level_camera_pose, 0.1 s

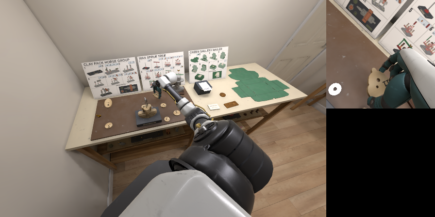R -52 595 644, -14 99 -9, -54 0 84, 38, tips 14 7 124, 15 76 125, 6 45 63, -10 42 56, -22 42 50. Base. Head -45 50. Camera 694, 0 77 64, 100 0 0
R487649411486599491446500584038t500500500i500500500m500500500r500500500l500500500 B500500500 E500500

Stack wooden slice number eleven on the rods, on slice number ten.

R487649411486599491446500584023t501512499i501488498r500500501l501500500
